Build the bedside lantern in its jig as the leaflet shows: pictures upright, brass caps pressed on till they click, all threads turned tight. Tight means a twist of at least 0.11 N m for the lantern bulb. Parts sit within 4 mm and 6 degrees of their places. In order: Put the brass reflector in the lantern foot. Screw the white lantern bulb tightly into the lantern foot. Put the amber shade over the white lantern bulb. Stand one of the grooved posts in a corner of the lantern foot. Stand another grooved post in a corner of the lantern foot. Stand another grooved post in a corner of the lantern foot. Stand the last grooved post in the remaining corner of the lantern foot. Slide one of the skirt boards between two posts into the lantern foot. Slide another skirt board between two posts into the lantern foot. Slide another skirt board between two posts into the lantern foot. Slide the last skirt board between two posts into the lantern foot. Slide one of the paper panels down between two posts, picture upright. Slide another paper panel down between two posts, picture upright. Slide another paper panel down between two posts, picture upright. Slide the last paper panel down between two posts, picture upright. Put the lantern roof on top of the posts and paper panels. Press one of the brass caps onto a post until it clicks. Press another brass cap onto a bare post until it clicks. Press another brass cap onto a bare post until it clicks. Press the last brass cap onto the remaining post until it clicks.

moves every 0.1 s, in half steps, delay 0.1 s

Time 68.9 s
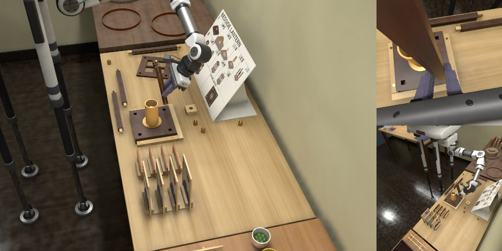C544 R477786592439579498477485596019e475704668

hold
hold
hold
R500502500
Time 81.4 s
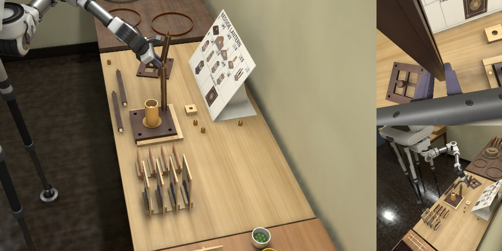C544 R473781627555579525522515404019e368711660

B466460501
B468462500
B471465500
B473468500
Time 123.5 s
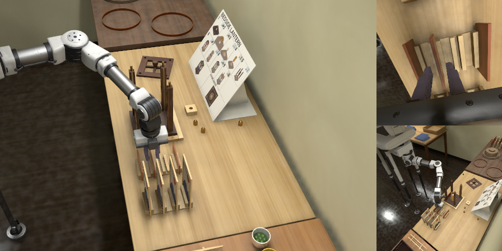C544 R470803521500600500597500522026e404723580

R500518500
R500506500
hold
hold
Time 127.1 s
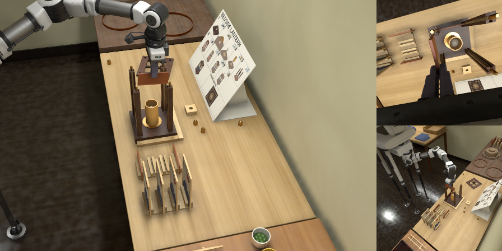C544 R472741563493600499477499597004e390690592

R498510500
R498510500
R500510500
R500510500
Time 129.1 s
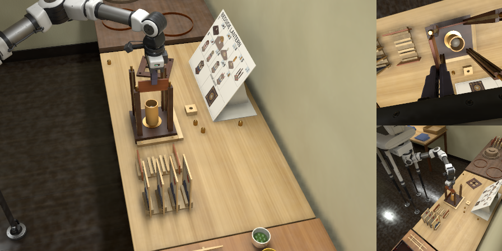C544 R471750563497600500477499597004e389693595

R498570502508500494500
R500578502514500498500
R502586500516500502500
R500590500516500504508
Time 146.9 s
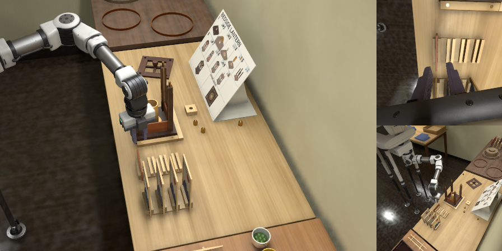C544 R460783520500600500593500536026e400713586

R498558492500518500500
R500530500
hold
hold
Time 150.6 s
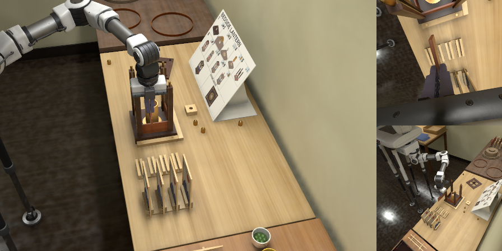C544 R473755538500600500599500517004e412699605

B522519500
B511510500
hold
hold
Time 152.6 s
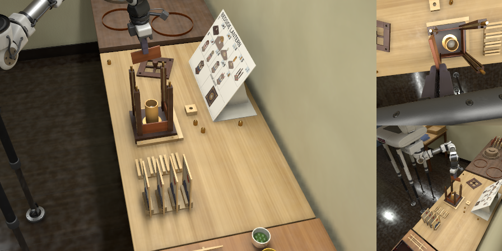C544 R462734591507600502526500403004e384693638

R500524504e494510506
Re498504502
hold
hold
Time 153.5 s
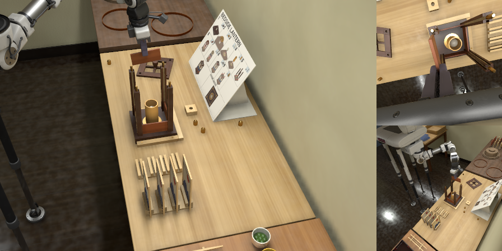C544 R463738592507600502523500403004e384695639

R500512500
R500512500
R500510500
R502510500
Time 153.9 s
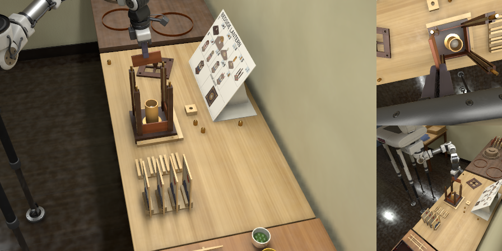C544 R463741592507600502523500403004e384697639

R502510500
R500510500
R500510500
R500510502
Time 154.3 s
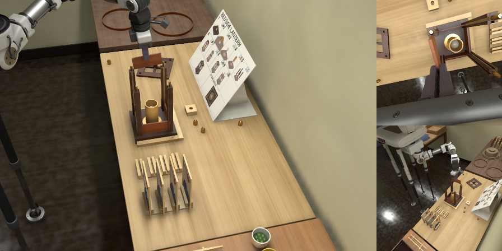C544 R463743592507600502523500403004e384698639

R500508500
R500508500
R500506500
R496504500
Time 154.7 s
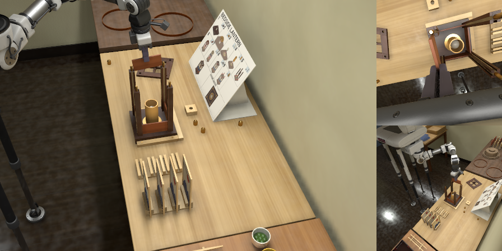C544 R463745592507600502523500403004e384698639

R494504498
R496506498
R500506500
R500508500
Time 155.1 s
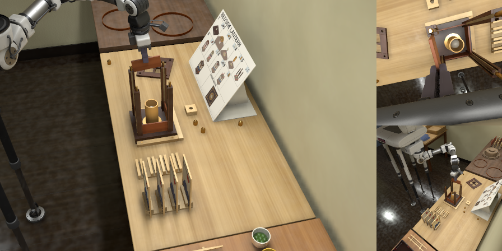C544 R463746591507600502523500403004e383699640

R500508500
R502508500500500504500
R504508502500500506500
R504504500
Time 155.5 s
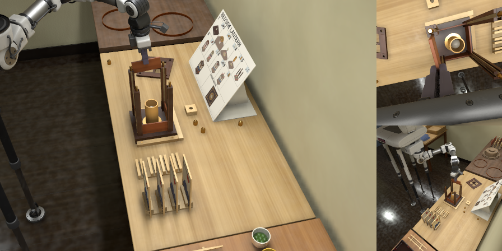C544 R463748592505600502523500403004e384700639

hold
hold
R500500500
R500506500498500502508
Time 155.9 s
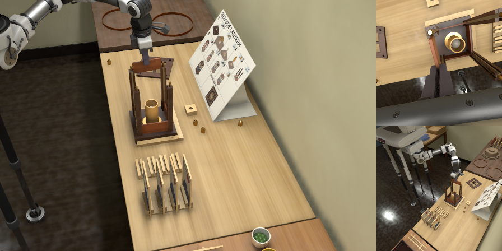C544 R463748592504600502523501403004e385700639

R502528500498500506500
R504550500496500508500
R504570500490500504500
R502580500486500498500
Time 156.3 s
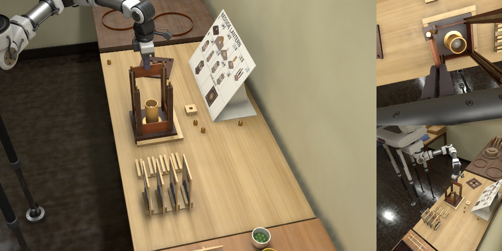C544 R464758591500600498523498403005e386705639

R500584502484500496500
R500588500484500496508
R502594500
R502596498496500498508
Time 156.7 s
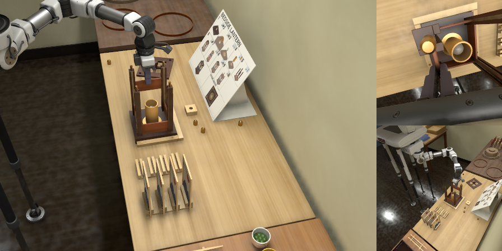C544 R464777592502599488522488403006e383718641

R502596498
R500590500
R500570500
R500548500498500500500
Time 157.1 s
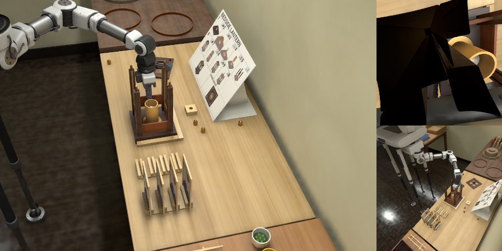C544 R464796592502599488522488403006e382727641

R502532500
R502522498498500500513
R500512498e498514498
hold
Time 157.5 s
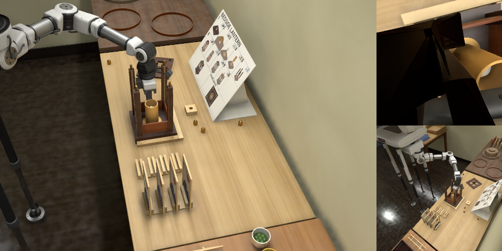C544 R464801592502599488522488403006e382730640

hold
hold
hold
hold
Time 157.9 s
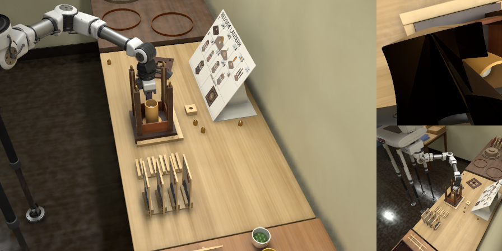C544 R464801591502599487522487403019e382731640

hold
hold
hold
hold
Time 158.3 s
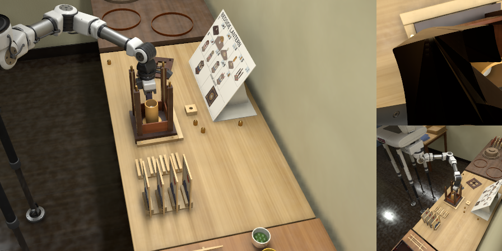C544 R464801591502599487522487403019e382731640

hold
hold
hold
hold
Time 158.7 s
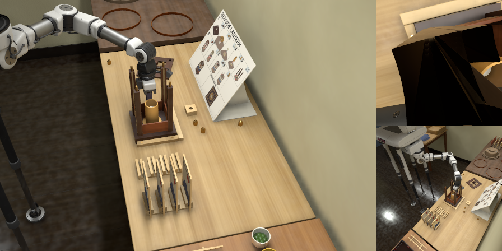C544 R464801591502599487522487403019e382731640

hold
hold
hold
hold
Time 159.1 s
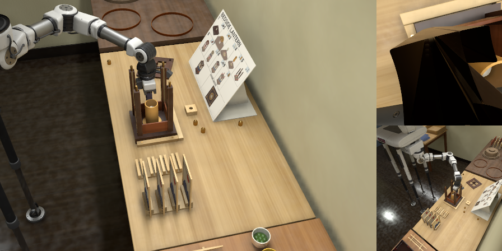C544 R464801591502599487522487403019e382731640

R500468500
R500432500
R500402500
R500388498
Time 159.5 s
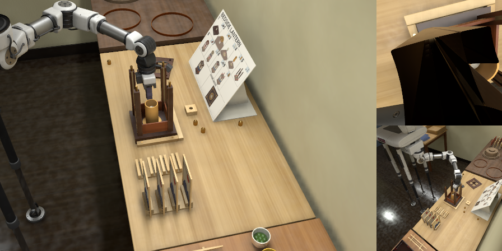C544 R464788591503599487522487403019e382724641

R504386484
R512396464500498500506
R524420430500496500500
R534442400500490500500
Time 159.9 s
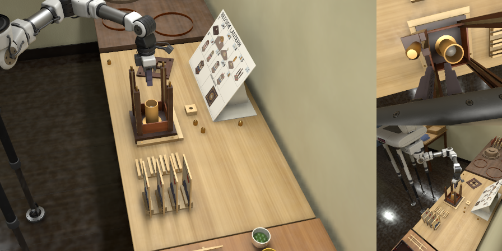C544 R467766584503599488524487404019e388712639

R540456384502478500500e586474442
R542466382502466502500
R544476382502448502500
R544484380504432502500
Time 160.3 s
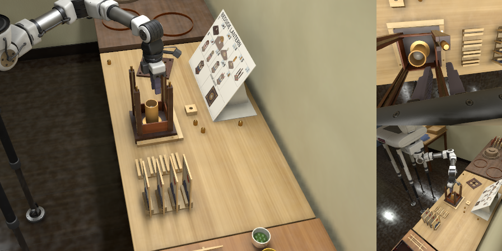C544 R476758558505599491548490413025e406706625

R542492380504418504500
R542498380504408506500
R542500380502404508500
R542500380502404508500
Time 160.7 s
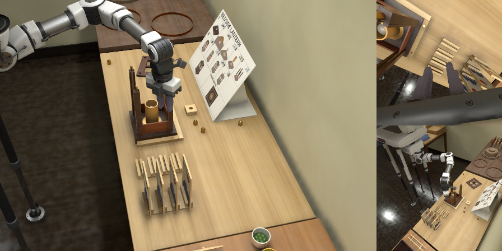C544 R485757532504600498592496460026e423701601

R542502378500414506500
R540504378500428504500
R542506378500448504500
R542508378498464502500
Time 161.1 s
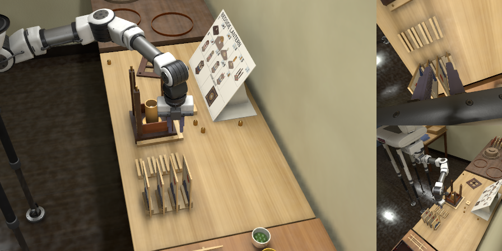C544 R494757506500600501599500513025e433701572

R542516384498480500500
R538522398498490500500
R524534434
R512542472
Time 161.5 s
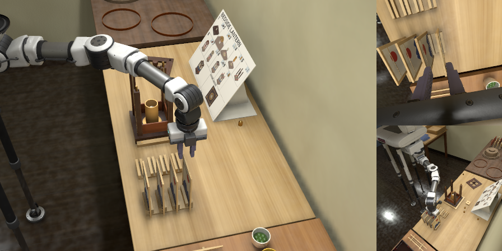C544 R501762484499600500597501523025e433706543

R508530496
hold
hold
hold
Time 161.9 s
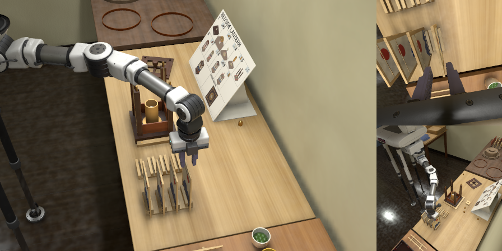C544 R502765484500600500597500523025e432708542

R502518504
R502534506
R502542506
R502540504
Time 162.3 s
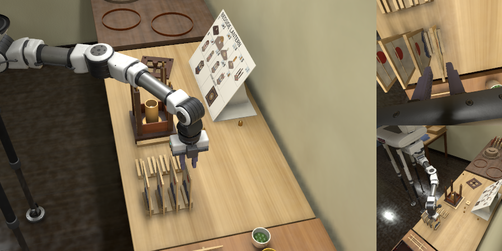C544 R502771485500600500597500523025e433711543

R500538502
R500532500502500498474
R500518500
R500506500500500500500
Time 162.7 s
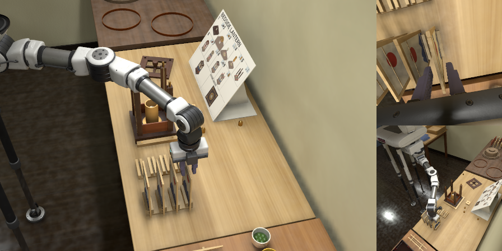C544 R502778485500600501597499523017e433714543

hold
hold
hold
R500496500
R500470500
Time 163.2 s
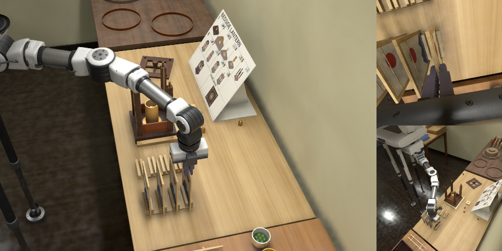C544 R502778485500600500597500523004e433714543

R498442506
R494424526
R490420550
R488418572502500500500
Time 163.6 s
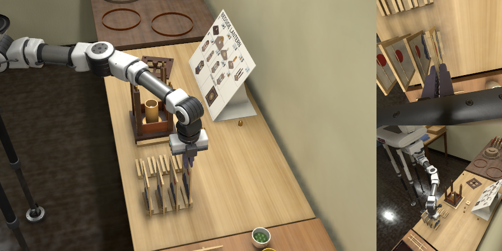C544 R502765489501600500597499523004e434706551

R484420588504500502500
R480420596
R478422596502500502500
R470424596502500502500
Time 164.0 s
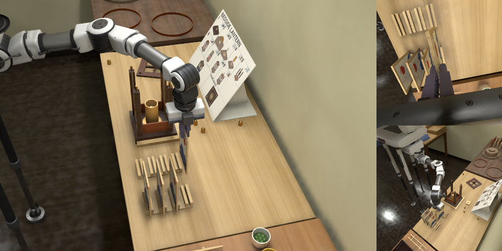C544 R498748508500600502597499523004e432695571

R462426594504500502500
R452430592
R444432590504500502500
R436436588
